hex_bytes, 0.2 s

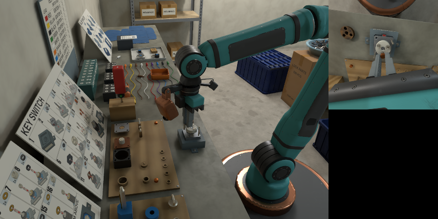R 77 511 716, 0 100 0, 47 0 -88, 12. Camera 596, -1 54 84, 100 1 0

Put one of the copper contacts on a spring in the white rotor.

7FC7FC850800800800FFF
